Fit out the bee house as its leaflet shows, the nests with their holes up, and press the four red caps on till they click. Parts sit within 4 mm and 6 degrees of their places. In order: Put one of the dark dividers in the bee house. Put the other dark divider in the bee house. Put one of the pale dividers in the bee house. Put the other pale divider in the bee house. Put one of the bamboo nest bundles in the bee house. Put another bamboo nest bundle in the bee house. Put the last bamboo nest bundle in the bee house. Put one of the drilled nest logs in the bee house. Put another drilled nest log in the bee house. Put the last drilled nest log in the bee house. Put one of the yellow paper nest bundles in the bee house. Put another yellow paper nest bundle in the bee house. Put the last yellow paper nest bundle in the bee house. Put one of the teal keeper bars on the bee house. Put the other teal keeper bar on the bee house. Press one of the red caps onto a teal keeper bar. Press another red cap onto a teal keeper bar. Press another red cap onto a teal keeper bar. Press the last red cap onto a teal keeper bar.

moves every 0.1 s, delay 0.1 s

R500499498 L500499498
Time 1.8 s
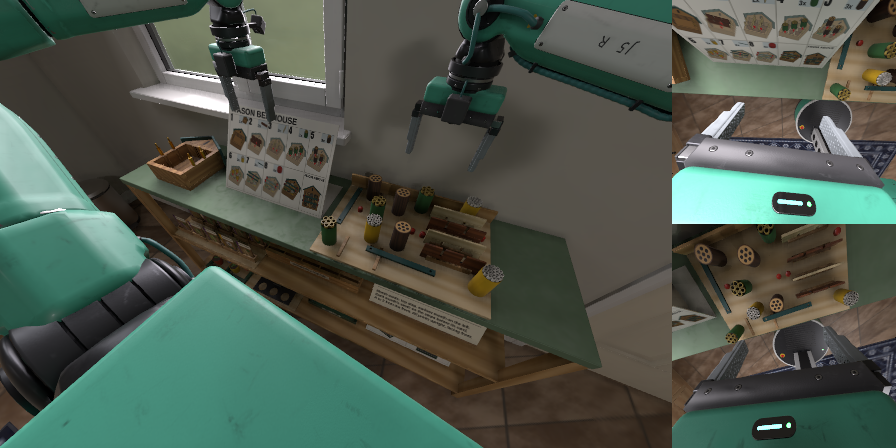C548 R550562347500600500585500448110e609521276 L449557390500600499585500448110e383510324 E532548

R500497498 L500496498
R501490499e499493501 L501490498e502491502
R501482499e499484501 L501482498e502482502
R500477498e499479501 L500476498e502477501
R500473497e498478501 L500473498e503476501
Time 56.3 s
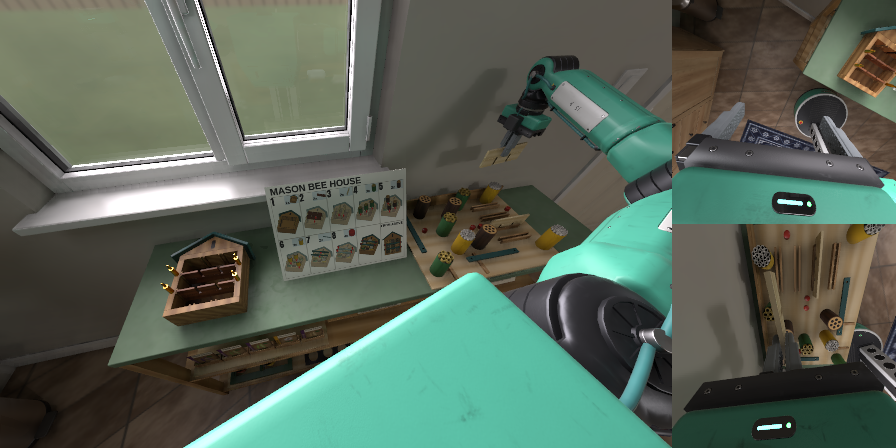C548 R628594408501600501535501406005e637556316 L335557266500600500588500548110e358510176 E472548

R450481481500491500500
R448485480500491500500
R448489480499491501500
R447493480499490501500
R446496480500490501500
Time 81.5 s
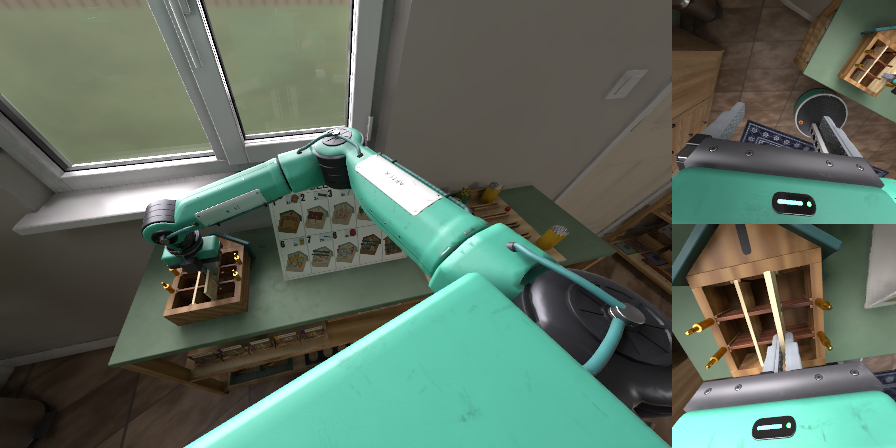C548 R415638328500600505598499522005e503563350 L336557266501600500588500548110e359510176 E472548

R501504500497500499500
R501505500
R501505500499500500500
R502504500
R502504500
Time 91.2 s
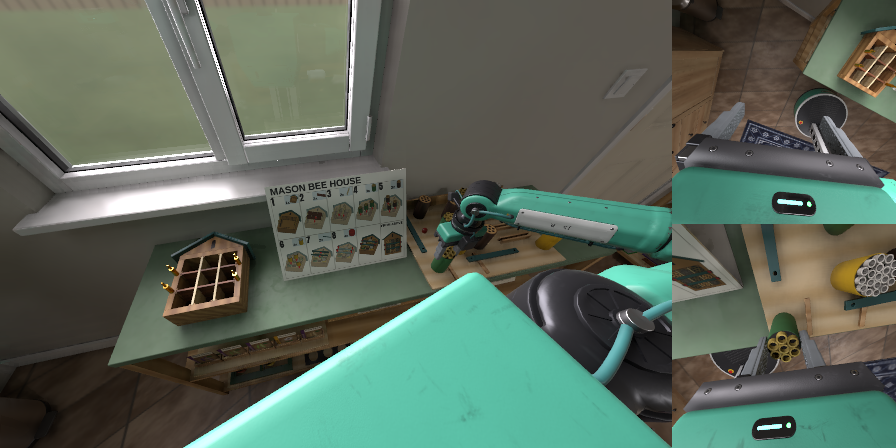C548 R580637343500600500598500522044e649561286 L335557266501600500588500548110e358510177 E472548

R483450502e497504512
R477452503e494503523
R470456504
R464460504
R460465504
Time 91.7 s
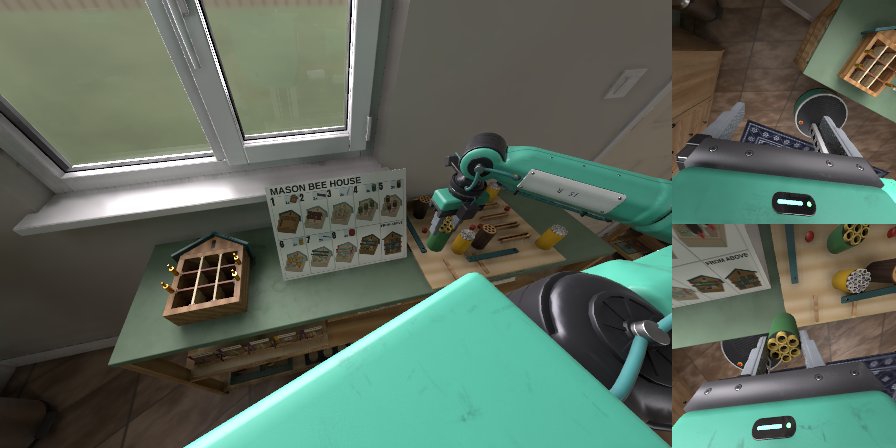C548 R567611345500600500598500522044e647562294 L335557266500600500588500548110e358510177 E472548

R456469504
R452474504
R451479504
R450482504
R448485504e459481547
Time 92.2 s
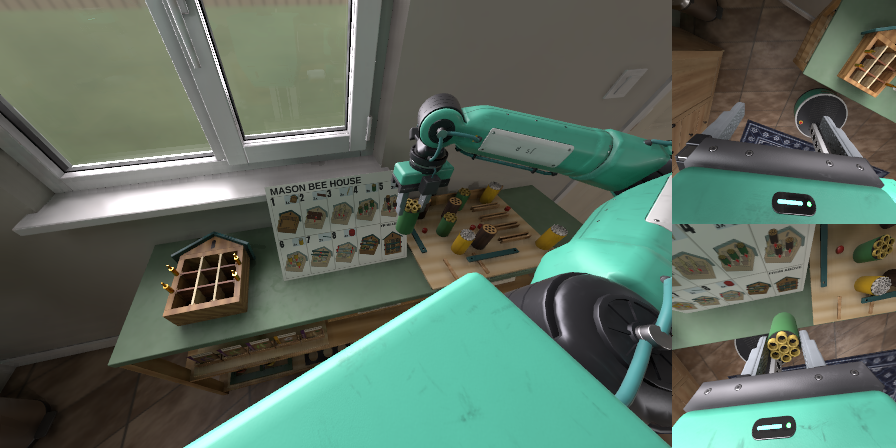C548 R542597348501600500598499522044e633555322 L335557266500600500588500548110e359510176 E472548

R447489503
R447491502
R447494501
R447495501500500501500
R447497501
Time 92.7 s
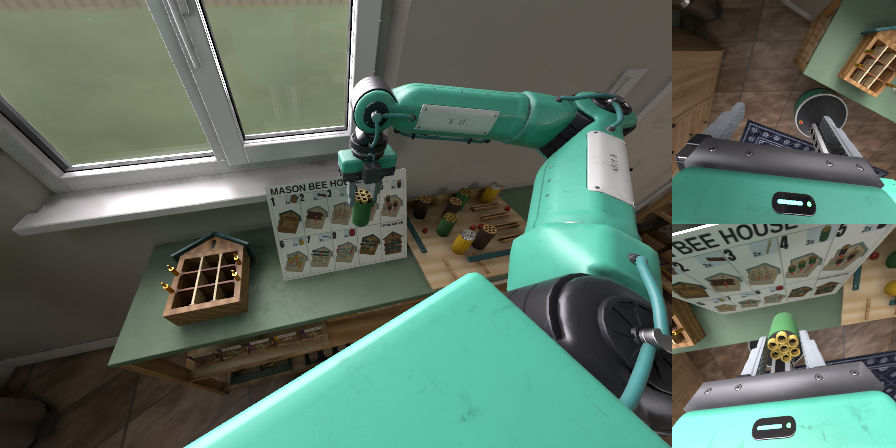C548 R512592350501600500598499522044e608546346 L335557266501600500588500548110e359510176 E472548

R447498500e447490524
R447498499e446489520
R448498499e447492516
R448499499e446496513
R448500499e446498510
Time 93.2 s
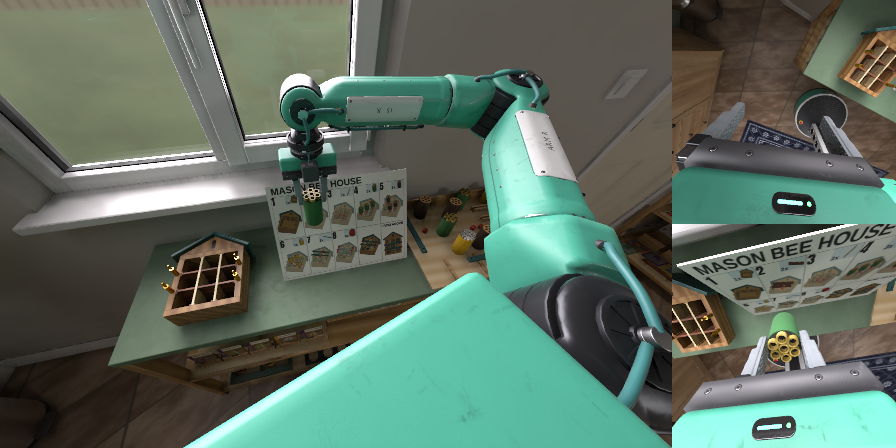C548 R482591350501600500598499522044e578541359 L335558266501600500588500548110e359510176 E472548

R447500498e445496506
R448501497
R448503496
R448506496
R449510497
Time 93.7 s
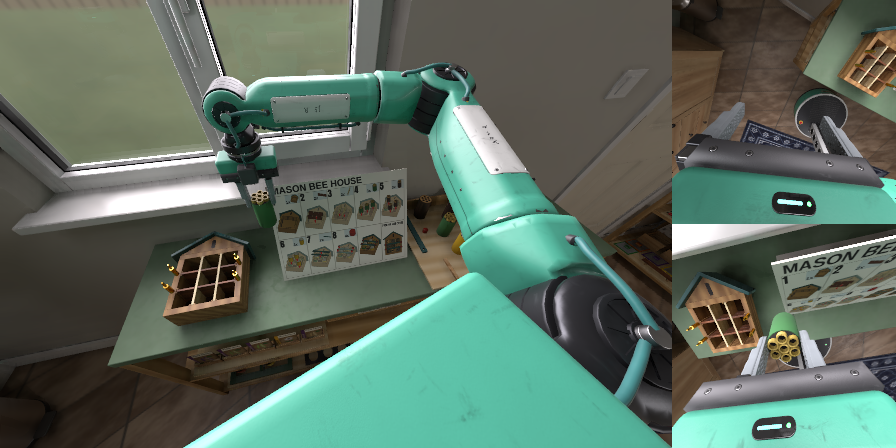C548 R452593348501600500598499522044e548539361 L335557266501600500588500548110e359510176 E472548

R451515496
R454521496
R458528496
R464535496
R472541497e469520490
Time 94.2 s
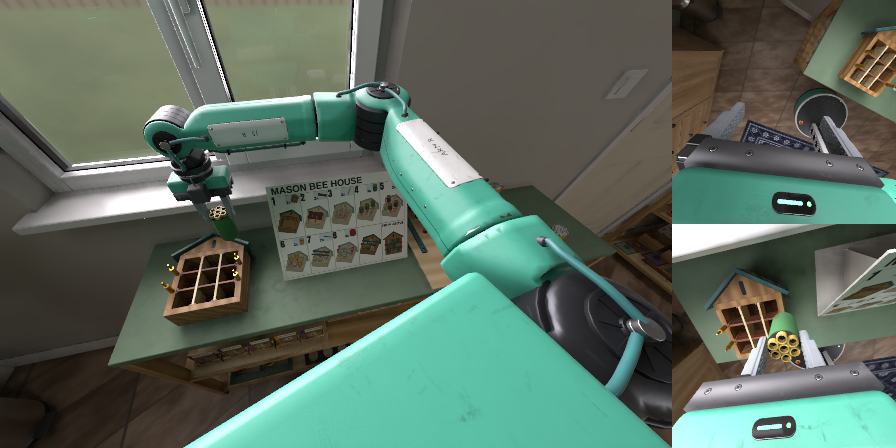C548 R426604346501600500598499522044e521545357 L336557266501600500588500548110e360510176 E472548

R482546499
R491541500
R498530500
R501517501
R502506500
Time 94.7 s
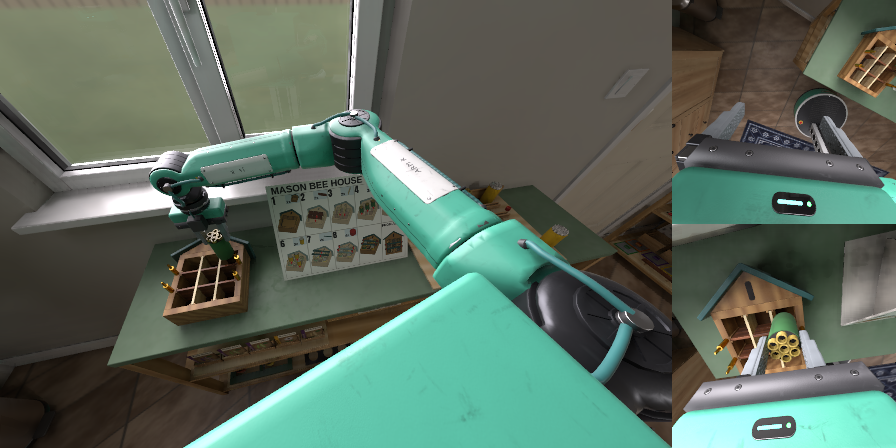C548 R418625345500600500598500522044e510556354 L336557266501600500588500548110e360510176 E472548

hold
hold
hold
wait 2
R503498501
hold
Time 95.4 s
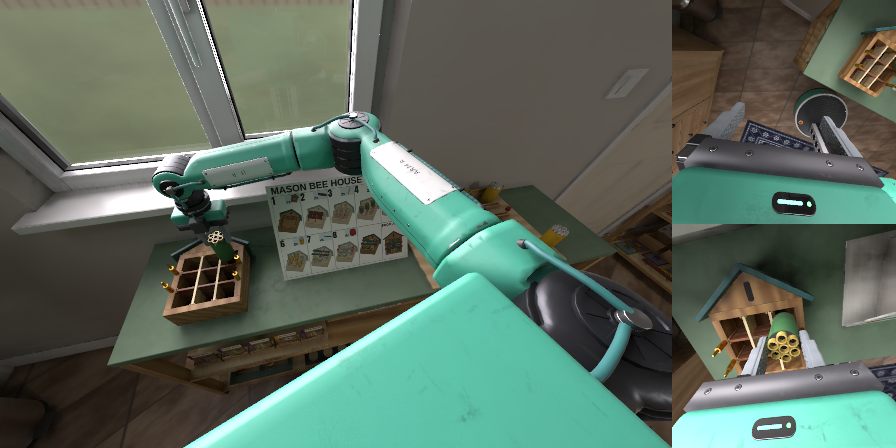C548 R418625345500600500598500522044e510557354 L336557266501600500588500548110e360510176 E472548

hold
hold
R501505499
R502511499
R502518499
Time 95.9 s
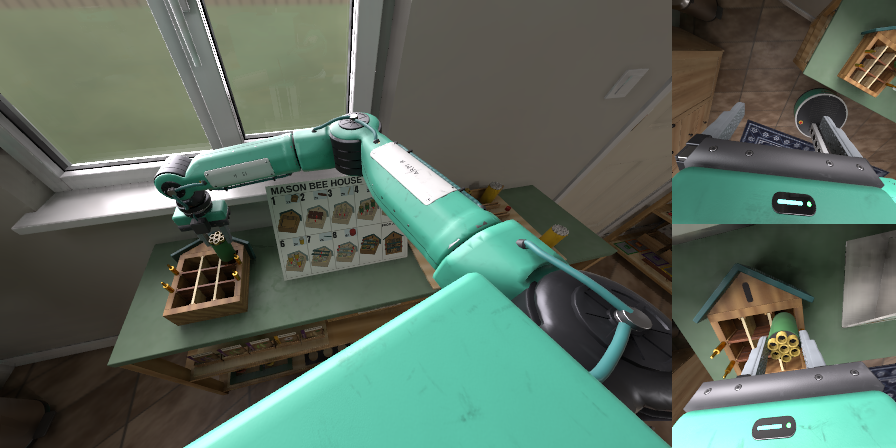C548 R418627345500600500598500522044e511557354 L336557266501600500588500548110e360510176 E472548

R502524500
R502528499
R501527499
R501521499
R501513499
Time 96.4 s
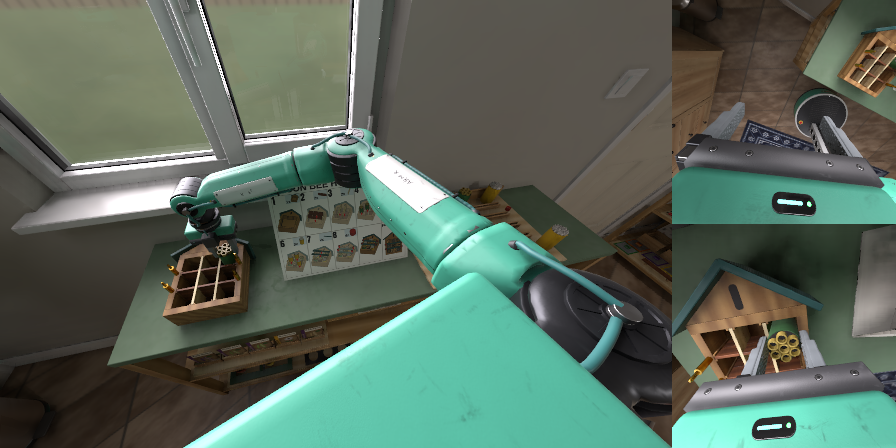C548 R418641345500600500598500522044e510564353 L336557266501600500588500548110e360510176 E472548

R502505499
hold
hold
R501500500500500500500
R501500500500500500510
R501500500500500500509
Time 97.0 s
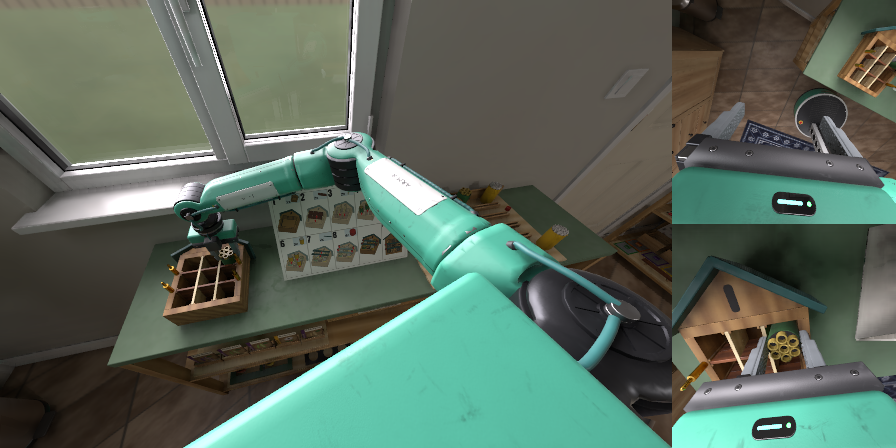C548 R418643345500600500598500522044e509566353 L336557266501600500588500548110e360510176 E472548

hold
hold
R502497499
R502490499
R502480500
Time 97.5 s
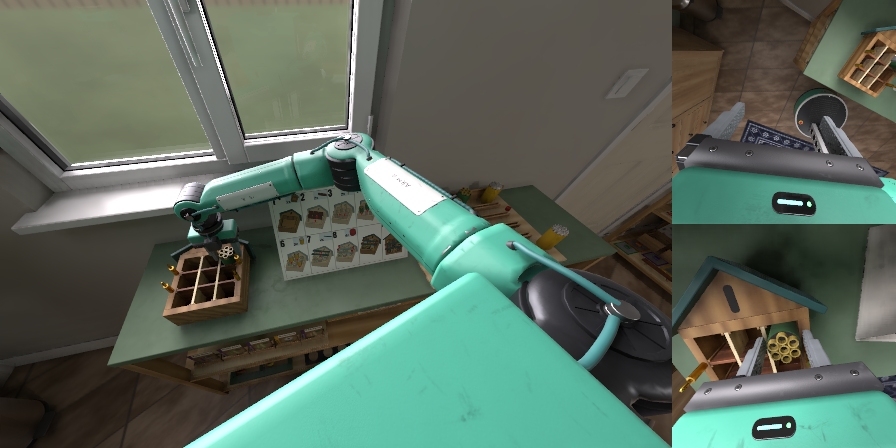C548 R419643345500600500598500522053e509566353 L336557266501600500588500548110e360510176 E472548

R505465501
R509452501500501500500
R515447502500502500500
R521449503500502500500
R529454506500503500500
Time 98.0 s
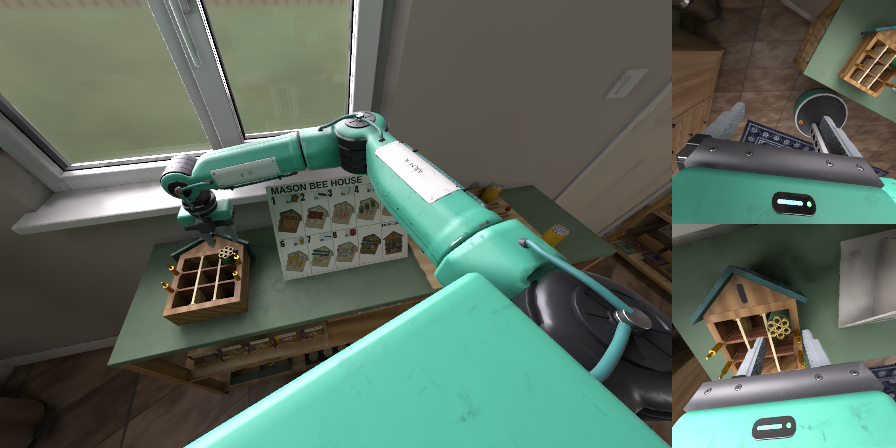C548 R422623346500600500598500520053e515555356 L336557266501600500588500548110e360510176 E472548

R537460508500504500509
R544467509499505500500
R549474509499506500500e543483508
R552480511500506499500e549488507
R554486511500506499500e550494505
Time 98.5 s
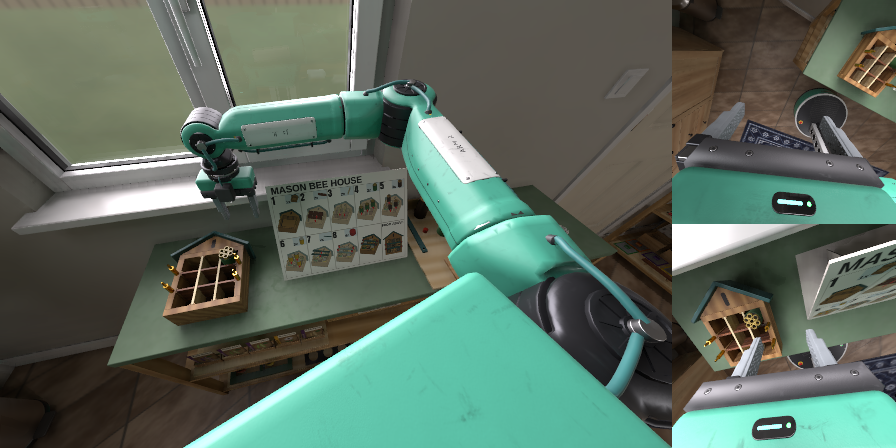C548 R442603350499600500599501512062e536544361 L336557266501600500588499548110e359510176 E472548

R555492511499506500500e551497502
R556496512499506500500
R556498512500506499500
R556500511500506499500
R556500511500506499500
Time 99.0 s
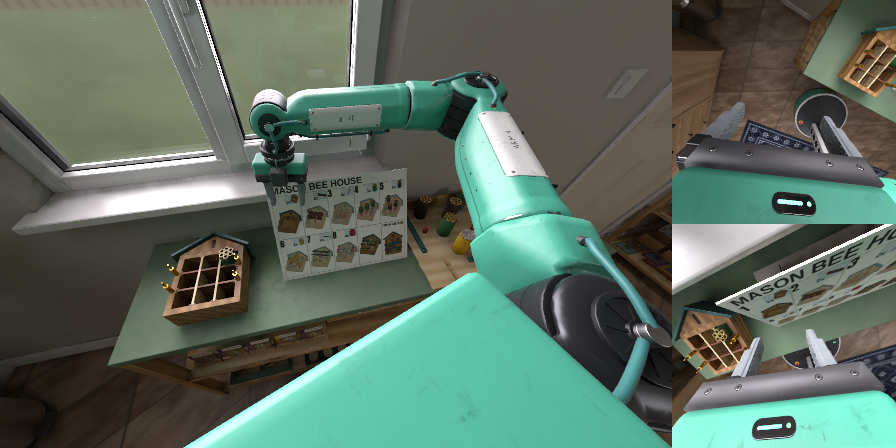C548 R472599356499600500600501501062e566542361 L335557266501600500588500548110e359510176 E472548

R556500511500507500500
R555500511500507500500e550505484
R556500512499506499500e549505481
R556500511499506499500e548506478
R556500511500506500500e545506475
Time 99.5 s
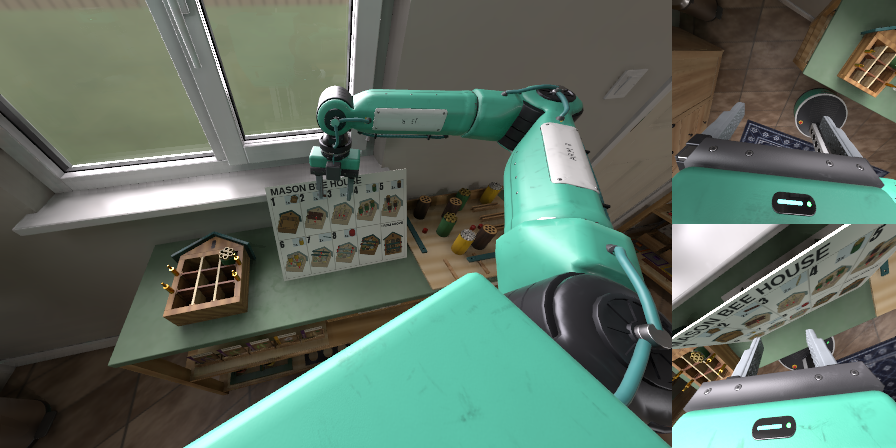C548 R502599363500600500599500489062e595546353 L335557266501600500588500548110e359510176 E472548

R555499511500506500500
R555499511500506499500
R554500511500506499500
R554501511500506500500
R555503511500506499500
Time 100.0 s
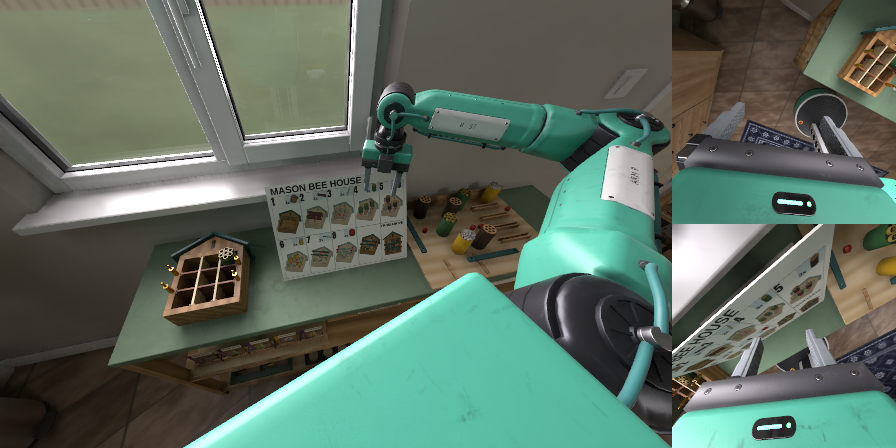C548 R532599369499600500597500477062e620551337 L335557266501600500588500548110e359510176 E472548

R554504510500506499500
R553506510500506500500
R554508511500507500500
R553511511500506499500
R552514510501506499500
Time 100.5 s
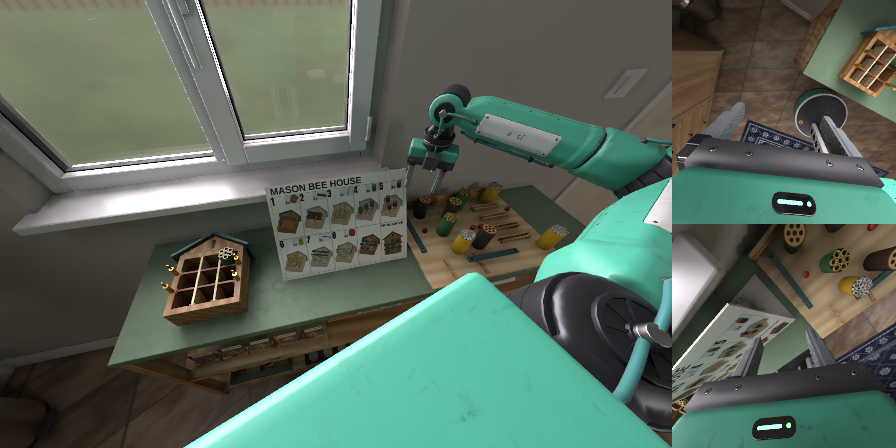C548 R562603376499600500594501465062e635556319 L335557266501600500588500548110e359510176 E472548

R551518510501506499500
R548523509500505500500
R544530508500505500500e508506483
R539536507500505499500e506506488 Le500501502
R529542505
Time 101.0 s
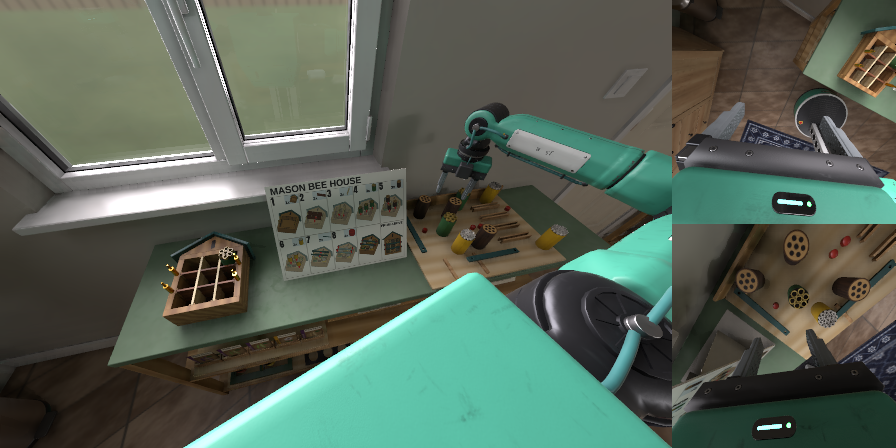C548 R589614382499600500590500456062e643559305 L335557266501600500588500548110e358510177 E472548

R519543504501502500500
R510535501
R504523500
R501510499
R500502499
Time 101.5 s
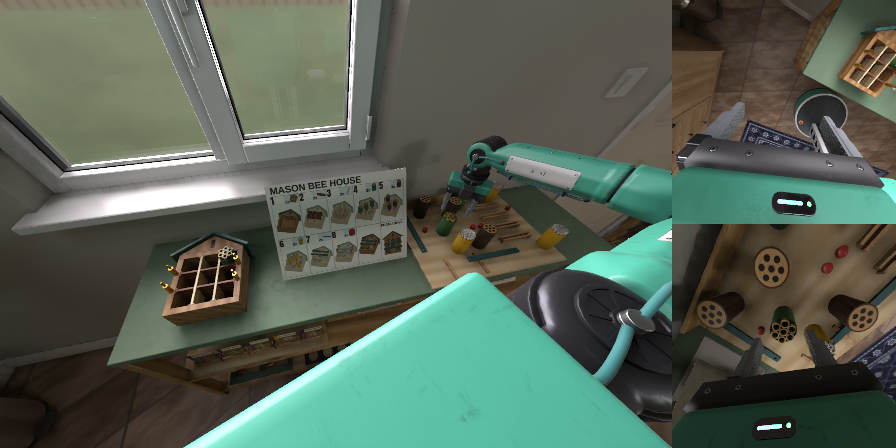C548 R599635384500600500588500453062e643559304 L335557266501600500588500548110e358510176 E472548

hold
hold
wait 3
R499499498
hold
hold
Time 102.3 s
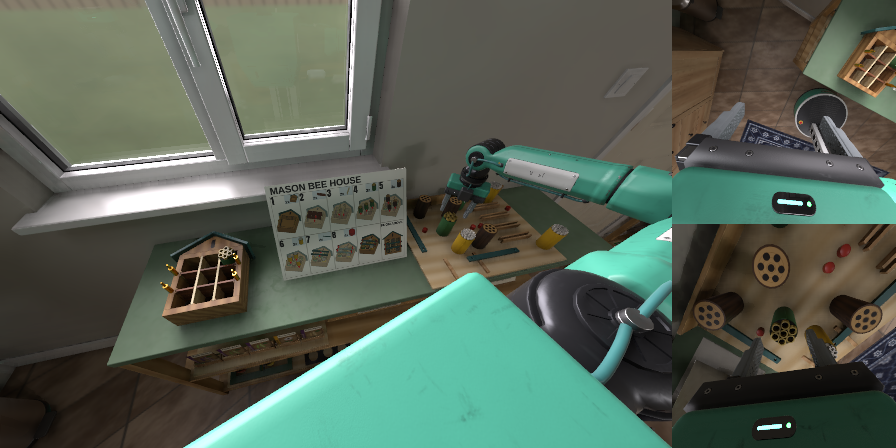C548 R598635384500600500588500452062e643559304 L335557266501600500588500548110e358510176 E472548

hold
R500506500
R500513500
R500518500
R500518500
R500513499
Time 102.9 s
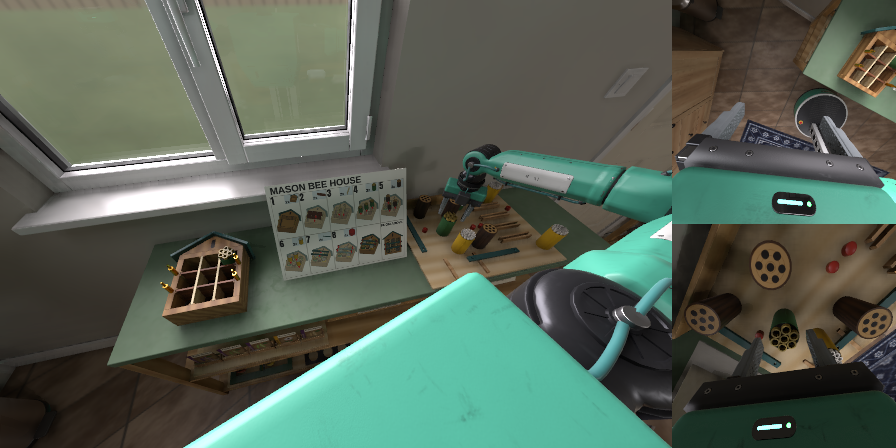C548 R598641384500600500588500452062e642559306 L335557266501600500588500548110e358510176 E472548

R500507499
hold
hold
R500499499500500500476
hold
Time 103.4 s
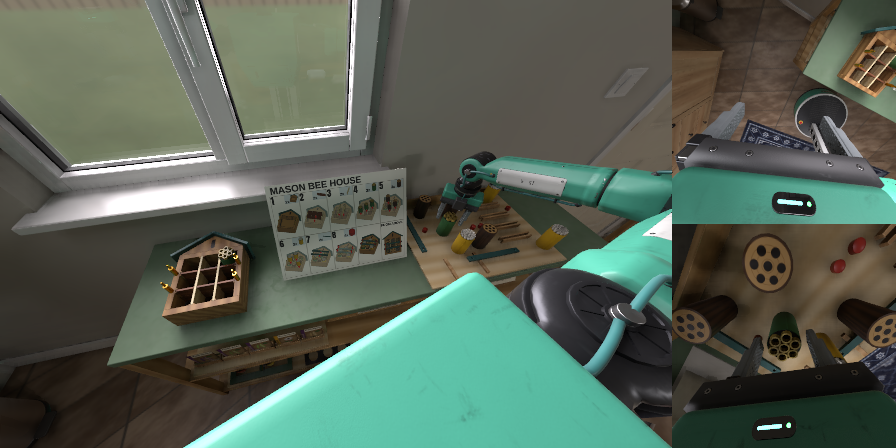C548 R598645384500600500588500452062e642559307 L335557266501600500588500548110e358510176 E472548

hold
hold
R500497499
R499491499501500500492
R498481499
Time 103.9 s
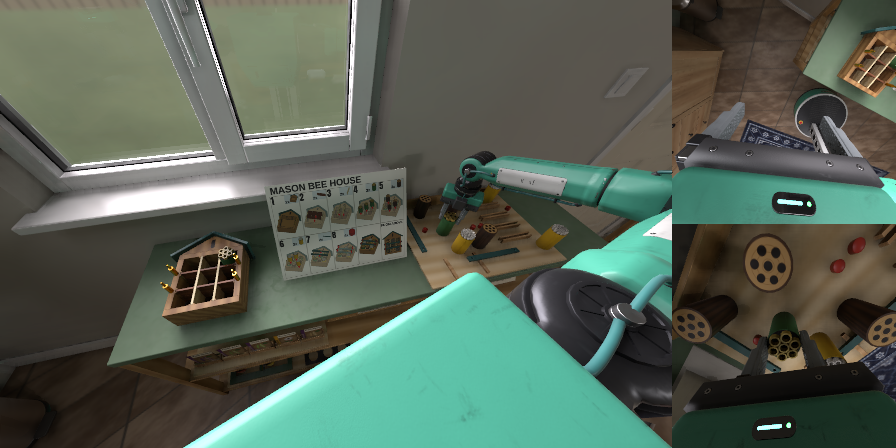C548 R598644384500600500588500452044e642559307 L335557266501600500588500548110e358510176 E472548

R497467498
R494455497
R488450495e501503497 Le499499502
R483450494
R477452493
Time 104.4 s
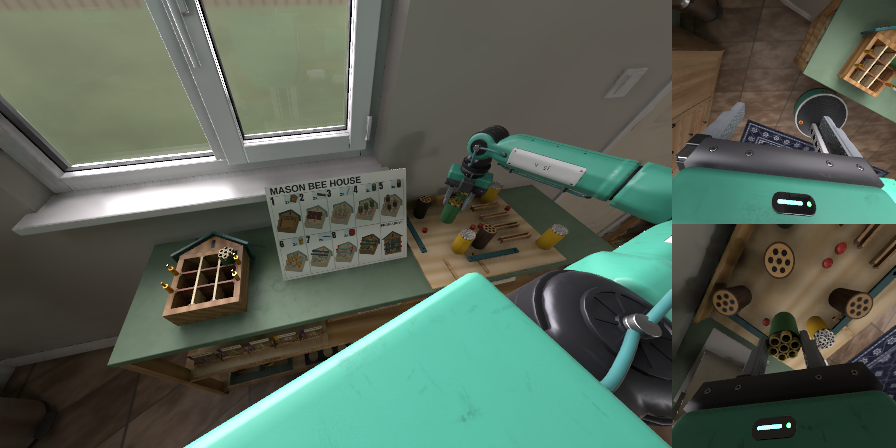C548 R594623383500600501588501452044e644560303 L335557266501600500588500548110e358510176 E472548

R471457491
R465461489499500500500
R462466488
R457470487
R455475486
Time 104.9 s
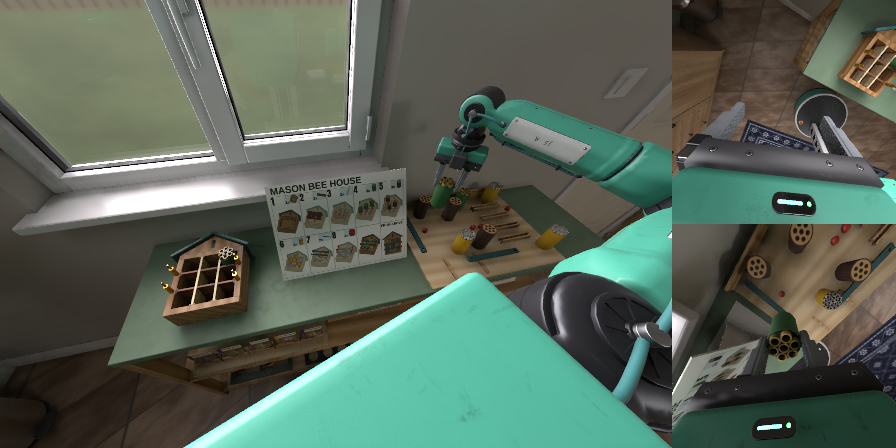C548 R576602378500600500588500452044e641558309 L335557266501600500588500548110e358510176 E472548

R453480485
R452484485
R450487485e478488529
R450490485e476485530
R450492485
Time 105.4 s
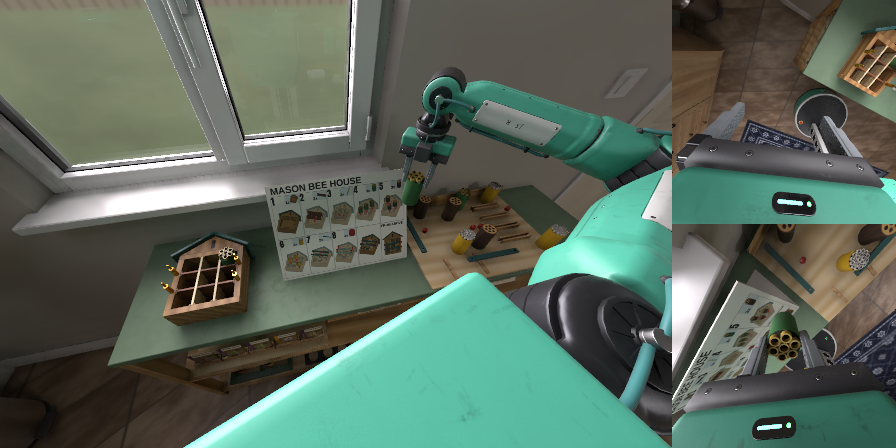C548 R549593370501600500588500452044e631554324 L335557266501600500588500548110e358510176 E472548

R450496484
R449497484
R449498484e464487530
R449498485
R450498485
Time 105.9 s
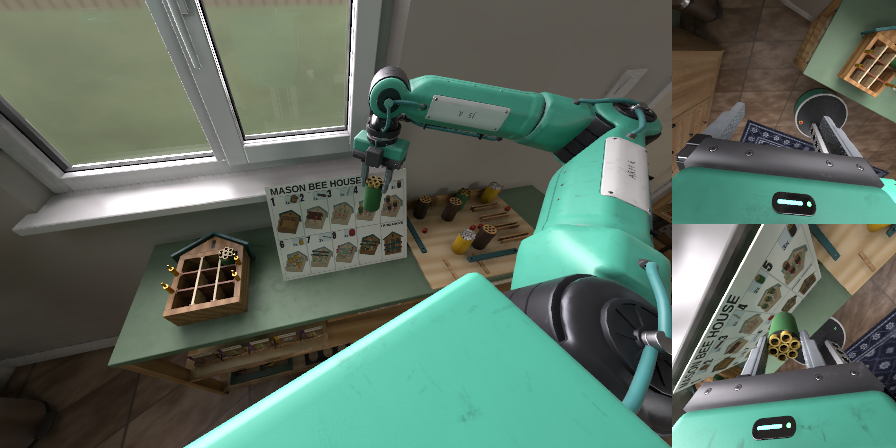C548 R521591361501600500588499452044e614547341 L335557266501600500588500548110e359510176 E472548

R449499484
R450500484e453489523
R450500485e452489520
R450500485e450492518
R451501484e449494515
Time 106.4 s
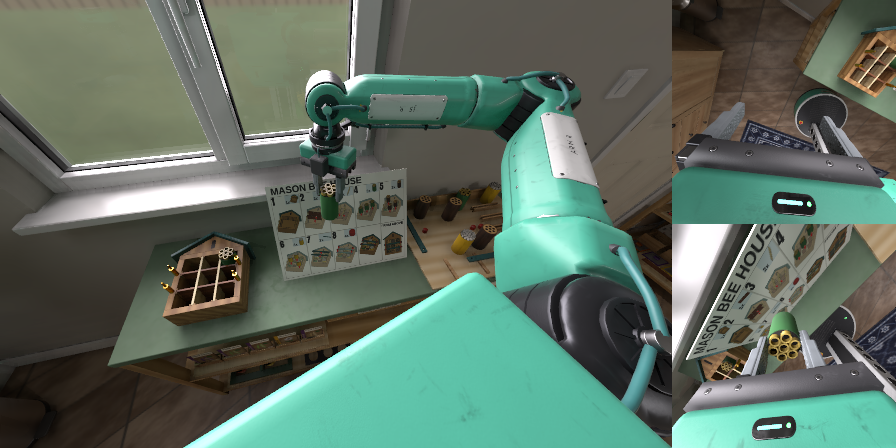C548 R492591353501600500588499452044e588541355 L335557266501600500588500548110e359510176 E472548

R451501485e449496512
R451502485e447497509
R450503485e446498506
R450505485e446499503
R451506485e447501500
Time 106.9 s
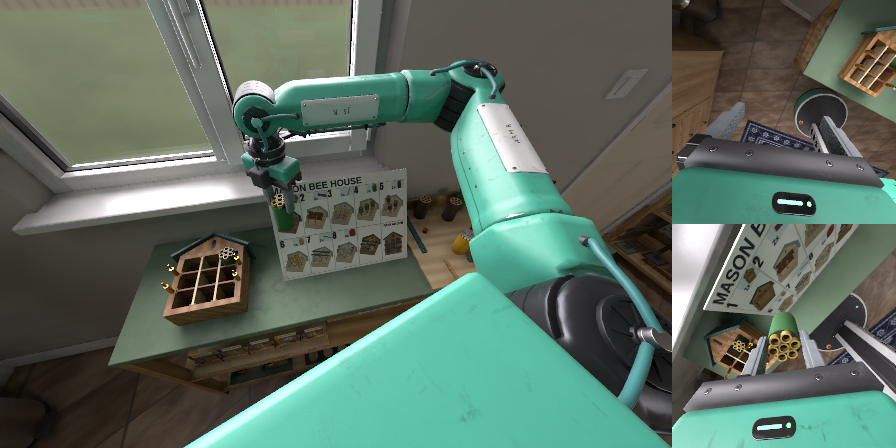C548 R464593345501600500588499452044e559538361 L335558266501600500588500548110e359510176 E472548

R452506485e449502497
R452508485e448504494
R452510485e450506492
R452513486e449508489
R454516486
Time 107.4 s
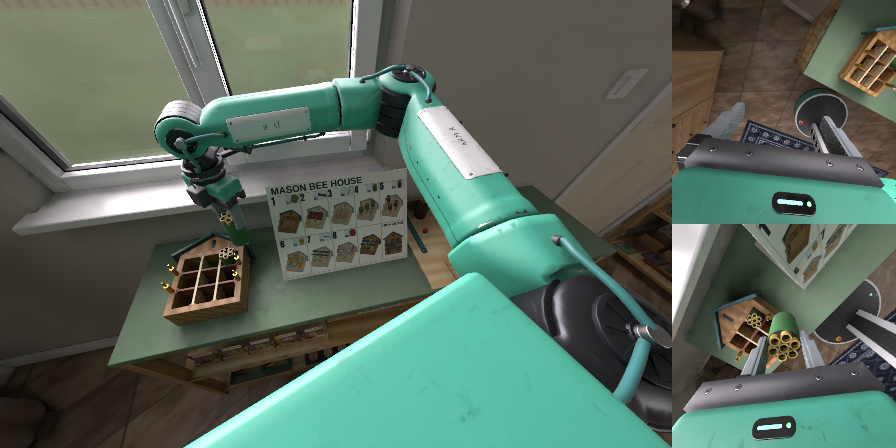C548 R437598337501600500588499452044e530539359 L335557266501600500588500548110e359510176 E472548

R455520486
R458525488
R463531489
R471537492
R479539494
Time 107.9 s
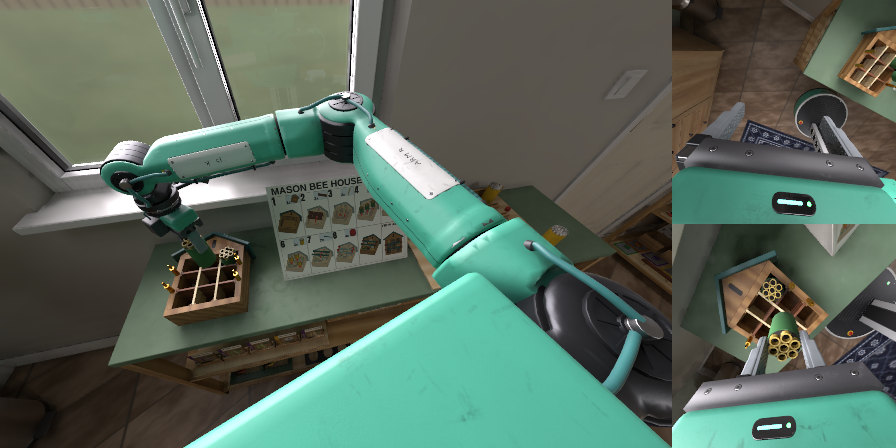C548 R413613330501600500588499452044e505547351 L336558266501600500588500548110e359510176 E472548

R489532497
R496521499
R501510500
hold
R502499500
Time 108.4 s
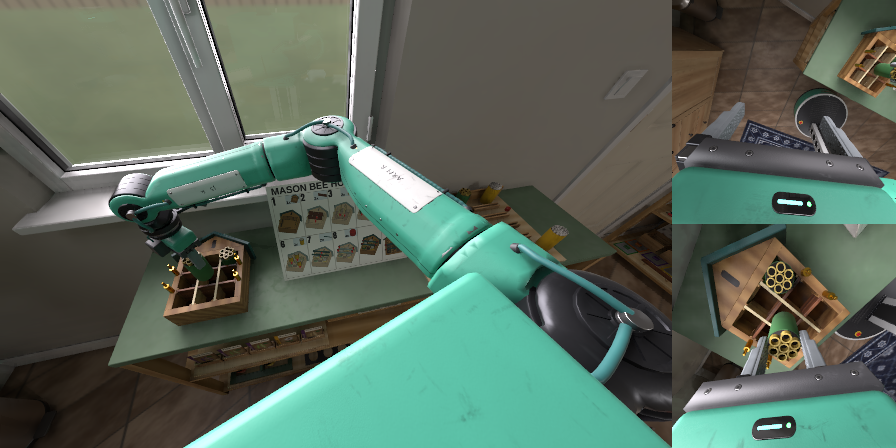C548 R408626329500600500588500452044e499556347 L336557266501600500588500548110e359510176 E472548

hold
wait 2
R502499500
R503499500
hold
hold
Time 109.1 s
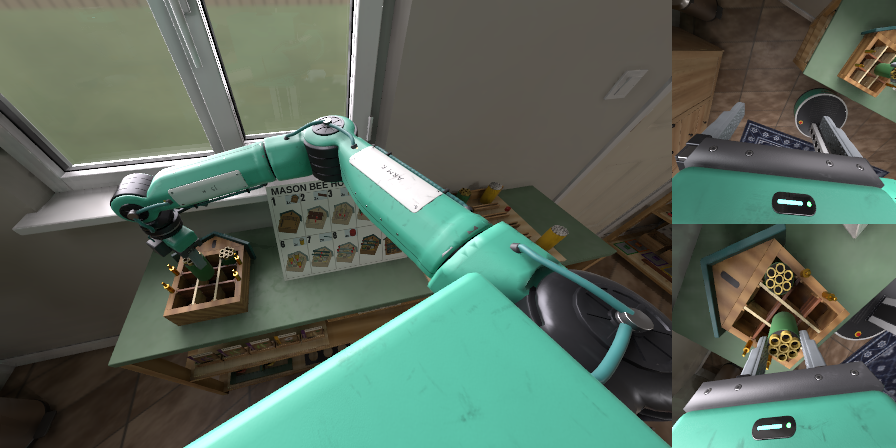C548 R408626329500600500588500452044e499556347 L336557266501600500588500548110e359510176 E472548

hold
R501504499
R501511499
R501518499
R501523500
R501528500
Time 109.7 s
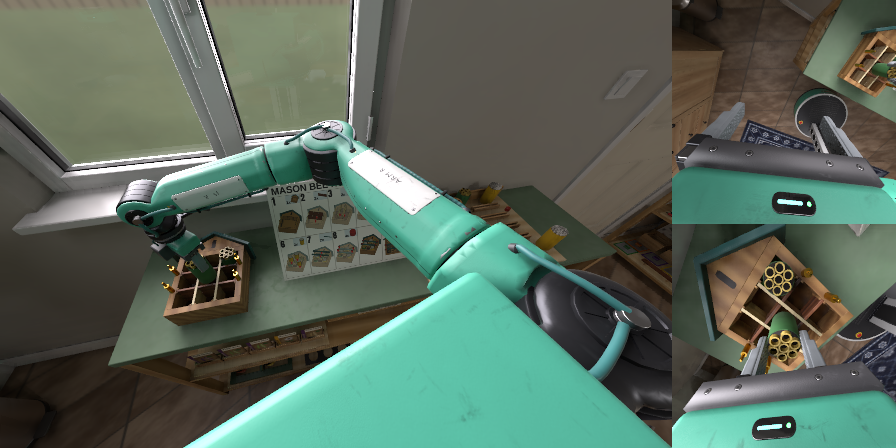C548 R408631329500600500588500452044e498559347 L336557266501600500588500548110e359510176 E472548

R502528499
R502521499
R502513500
R502506500
hold
